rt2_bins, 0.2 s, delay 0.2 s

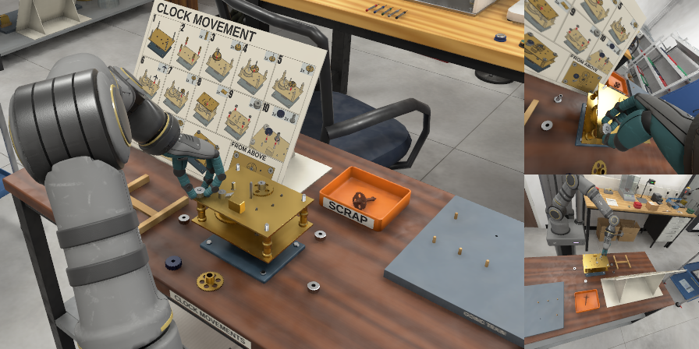R 412 289 118, 0 -1 -100, 85 -53 0, 10, tips 6 28 104, 21 51 106, 4 51 105. Base. Camera -143 -296 702, 63 52 -57, 63 -78 -1

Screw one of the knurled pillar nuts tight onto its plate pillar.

0 128 128 135 128 128 128 173 130 124 128 127 132 128 128 134 128 128 128 128
